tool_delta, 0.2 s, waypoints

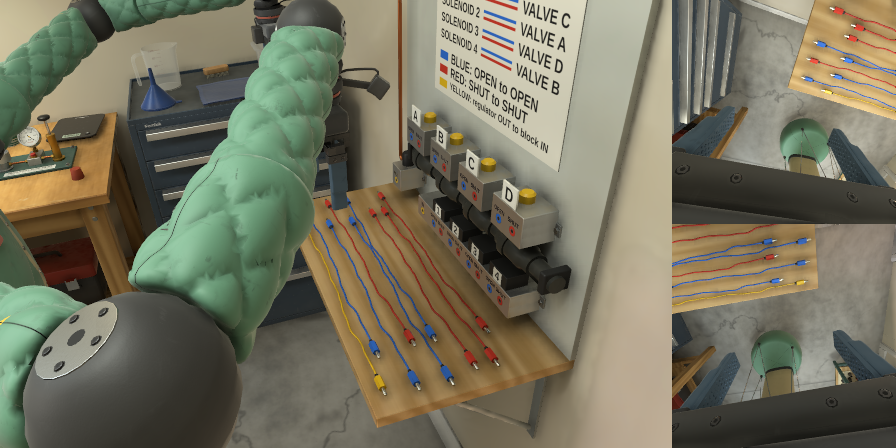R -43 376 699, 0 100 0, 34 0 -94, 110. L -173 401 1323, 0 100 0, 35 0 -94, 110. Base. Camera 757, -4 54 84, 100 7 0

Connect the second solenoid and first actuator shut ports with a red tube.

R500500500500500500500 L500500500500500500500 B495537478
